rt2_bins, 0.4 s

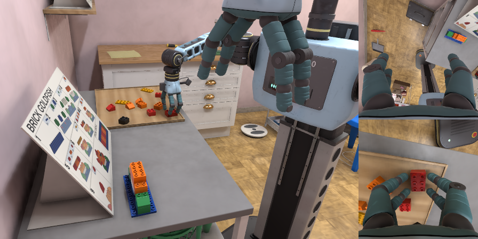R 208 -467 39, 0 1 -100, 19 98 0, 36, tips 19 -27 131, 19 25 131, -19 26 131, -19 -26 131. L 558 164 405, 0 0 -100, 0 -100 0, 112, tips 19 66 131, 19 -66 131, -19 -66 131, -19 66 131. Base. Camera 837 367 511, -56 -69 -45, -79 61 4

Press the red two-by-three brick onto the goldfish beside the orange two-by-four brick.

0 128 128 126 128 128 128 164 128 128 128 128 128 128 128 128 128 128 128 128 128 128 128 128 128 128 0 128 128 128 128 128 128 128 128 128 128 128 128 128 128 128
